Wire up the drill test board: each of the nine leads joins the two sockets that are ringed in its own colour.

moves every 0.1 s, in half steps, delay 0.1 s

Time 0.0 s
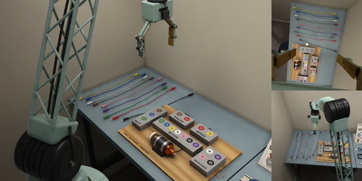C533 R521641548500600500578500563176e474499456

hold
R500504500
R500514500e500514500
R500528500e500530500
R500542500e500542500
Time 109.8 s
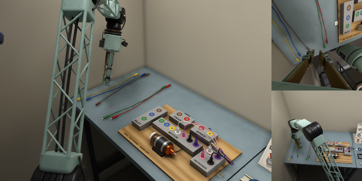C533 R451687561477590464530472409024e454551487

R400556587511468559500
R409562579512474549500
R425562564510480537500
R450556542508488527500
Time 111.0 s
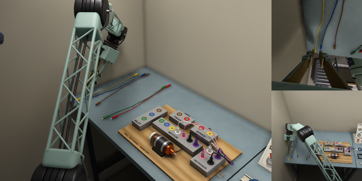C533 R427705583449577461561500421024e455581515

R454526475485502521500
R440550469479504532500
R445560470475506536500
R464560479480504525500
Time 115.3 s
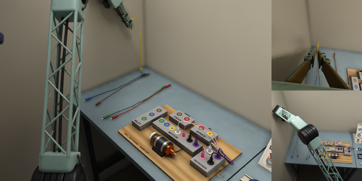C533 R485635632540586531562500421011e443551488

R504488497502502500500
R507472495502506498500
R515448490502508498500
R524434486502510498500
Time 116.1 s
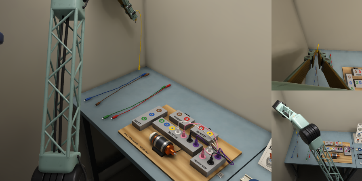C533 R493622627543586529554500416011e446548485

R579500449500518498500
R584500440500520498500
R590498427500522498500
R593498419500522498500
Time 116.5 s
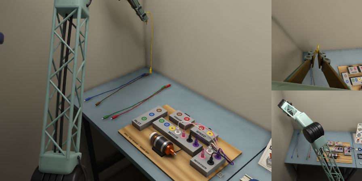C533 R508622617548585524543501410011e451545480

R597502408498522500500
R596506400498524500500
R595514396500526500500
R591522395500526498500
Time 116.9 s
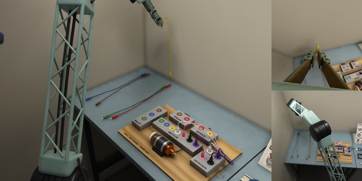C533 R528622598551584517529502404011e457538469

R590532391498526498500
R588538391498526500500
R588548389498526500500
R586556387498524500500
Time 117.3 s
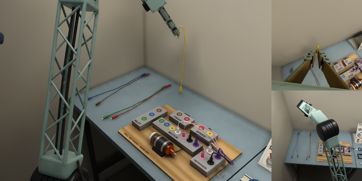C533 R547628575554584509511503401011e463533459

R576566381498524498500
R565572372500526498500
R554580364500528498500
R544584355498530500500
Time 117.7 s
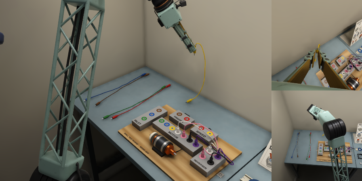C533 R563642550555584501494505400011e469530450

R537586350498534500500
R531588349498536500500
R524588357498536500500
R515586366496534501500
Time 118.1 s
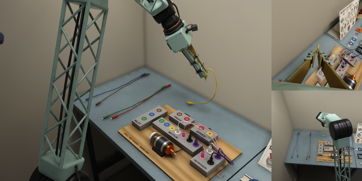C533 R572660519554583490472506404011e473527442

R506586382496532501500
R500586397496530501500
R495586418498526500500
R494586438498524502500
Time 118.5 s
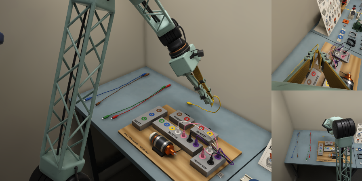C533 R574678494551583478452507413011e479528441

R494580462498518502500
R495566481498510502500
R497548492498504500500
R498530498
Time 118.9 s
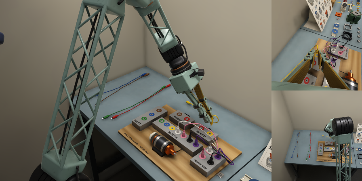C533 R573694484547583471441506419011e486534448

R498516500
R498504500
hold
hold
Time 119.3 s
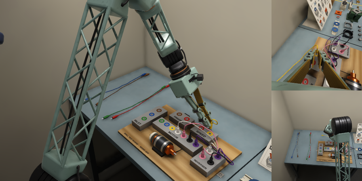C533 R572698484547583471441505420011e488535450

hold
hold
hold
R502516500
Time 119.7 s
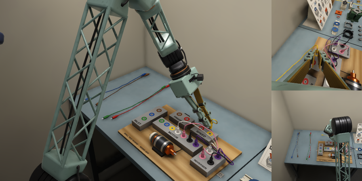C533 R572698484547583471441505420011e488535450

R502530500
R502534500
R500524500
R500512500
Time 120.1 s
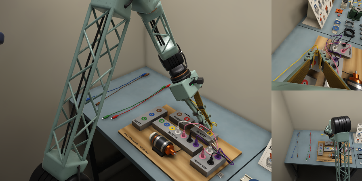C533 R573703484547583470441505420011e490538453

R500506500
hold
hold
R500512500
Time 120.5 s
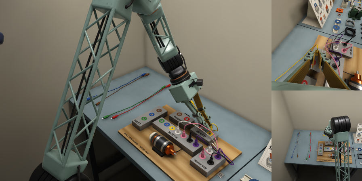C533 R573704484548583471441506419011e491538454

R500520500
R500526500
R500526500
hold
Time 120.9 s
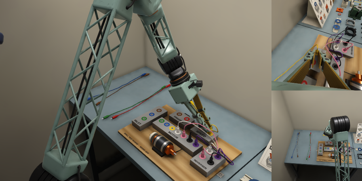C533 R572706484548583470441506420011e491539455

R500518500
hold
hold
R502506498
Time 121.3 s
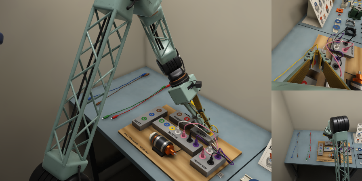C533 R572707484549582470441505419011e491540456

R502498498
R502496498
R500496500
R500496500
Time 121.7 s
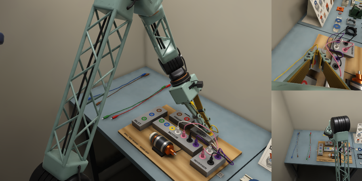C533 R573707484547584471441505420011e492539455

hold
R500500500500500500500
hold
hold
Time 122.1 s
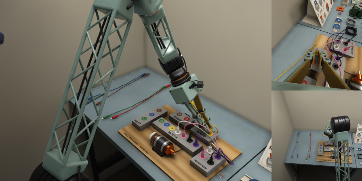C533 R573707484547584471441505420011e492539455

hold
R500500500500500500519
hold
hold
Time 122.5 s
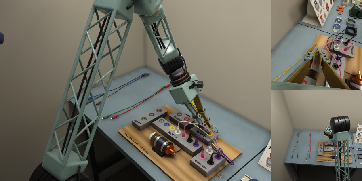C533 R573707484547583471441505420011e492539455

hold
hold
hold
R498498500
R487484508500498500500
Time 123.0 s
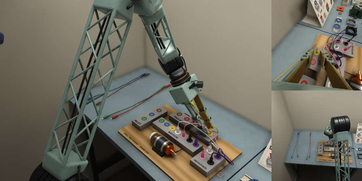C533 R573707484547583471441506419031e492539455

R471466519502494498500
R455440533510496500500
R446420543517502507500
R458416545523512517500
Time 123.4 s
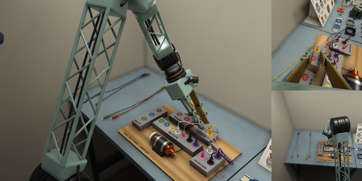C533 R567700488549584475443508418031e485535451

R477428546528520526500
R501444546533524531500
R513452546538526535500
R526468549538524535500
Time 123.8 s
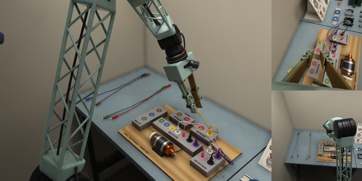C533 R561684497534593487432514428031e479527438

R534484547540522534500
R536498547539520532500
R537506545541520532500
R535514545543520530500
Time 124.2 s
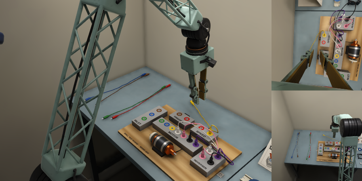C533 R567680507510599508418513444031e488529433

R535522543543520530500
R527530544543518528500
R524538547542518526500
R519546546542520522500
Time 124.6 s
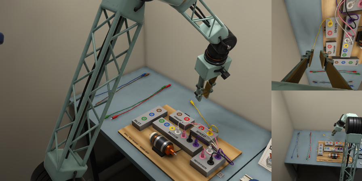C533 R573685516493594534409508459031e503534431

R517556546538522520500
R512562541533520517500
R509560529522516513500
R506548513513510508500
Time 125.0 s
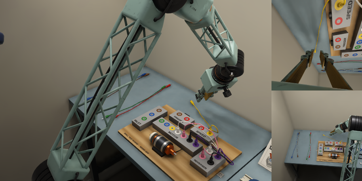C533 R576695526486581557404502473031e517543433

R503524504507506503500
R500508500
hold
R502502502500500500500
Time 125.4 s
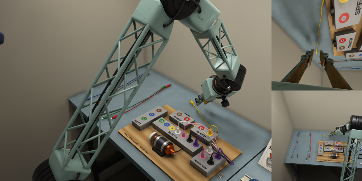C533 R576701527486577563402500478031e523547435

hold
hold
R496508523507498503500
R489518548517494505500
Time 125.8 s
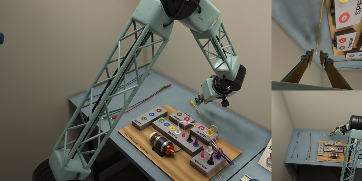C533 R576702528486577563402500478031e523547435

R483538572530494508500
R480546578538496508500
R483556575535498507500
R488560565527498506500
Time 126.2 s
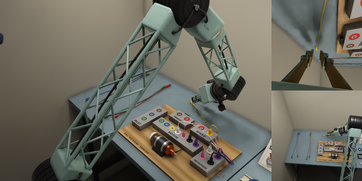C533 R573708540480565574403500474031e532557442

R490550542517498503500
R496540523507500503500
R497518507
hold
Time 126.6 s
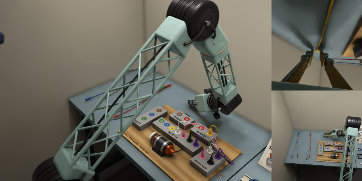C533 R571718550477555580404500472031e541570450

hold
R500502502
hold
hold
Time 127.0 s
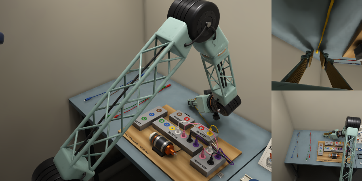C533 R571719551477554581404500473031e541570451

R500500500500500500490
R500500500500500500490
R500500500500500500490
hold
R500500500500500500478
hold
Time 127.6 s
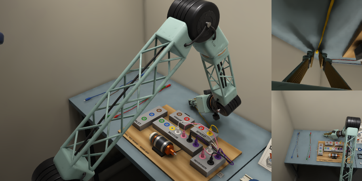C533 R571719551477555581404500473021e541570451

hold
hold
hold
hold
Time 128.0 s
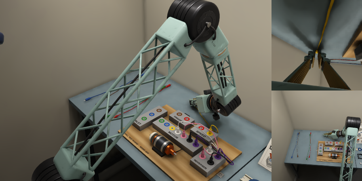C533 R571719551477555581404500473011e541570451

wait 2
R497476496502500498500
R493448491502498498500
R477422469496494501500
R466414451487490506500
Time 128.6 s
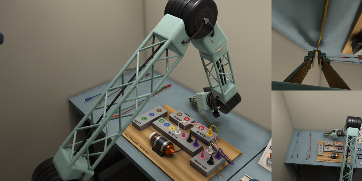C533 R570712549478554581404501473011e539567449

R456420436477484510500
R453436434465478512500
R452450439457474509500
R455452444452476502500
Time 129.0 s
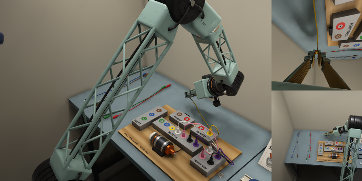C533 R561697536467566568407490464011e527551439

R456454450446478494500
R454454455443482487500
R451454459440484479500
R447454460441486471500
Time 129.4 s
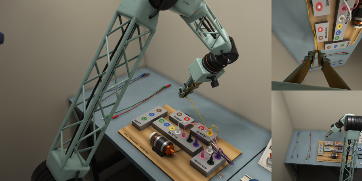C533 R551687526464586535412480457011e511541439

R447460462444488464500
R445464460447490462500
R446472454449492459500
R449482447453492457500
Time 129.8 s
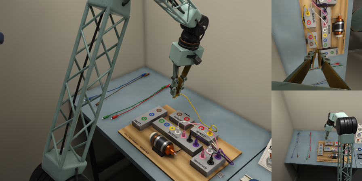C533 R540679518485599499411486457011e490533442

R458498438454492453500
R470522424452492451500
R486548423452492455500
R501578441459494470500
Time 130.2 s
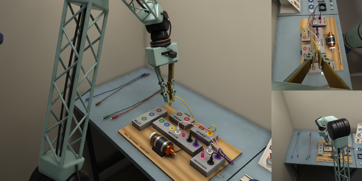C533 R532681503519593469411502454011e473529446

R509590464470498487500
R508578485479500497500
R503548495490500502500
R500520502
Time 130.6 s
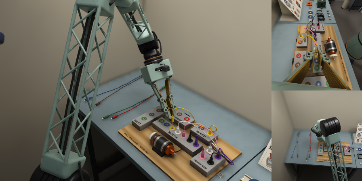C533 R533697497527583451412501452011e475539464

R500506500
hold
R500500500500500500500
hold
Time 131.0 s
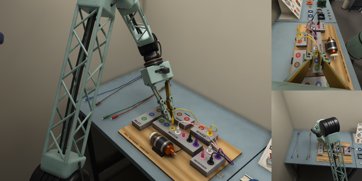C533 R533698497527583451412501452011e476540466

hold
R502514500
R504528499
R502534500
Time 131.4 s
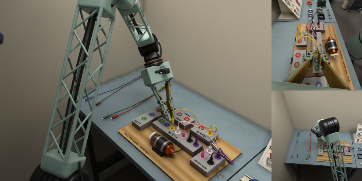C533 R533700497527583451412501452011e476541467

R500526500
R500514500
hold
hold
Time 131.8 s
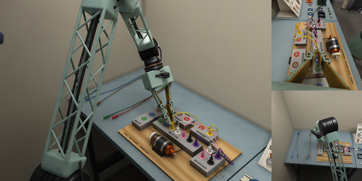C533 R533705497527582450412500452011e478544470

hold
R500510500
R500520500
R500524500
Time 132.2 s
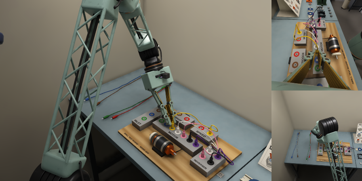C533 R533705497527583451412501452011e478544470

R500524500
R500520500
hold
hold
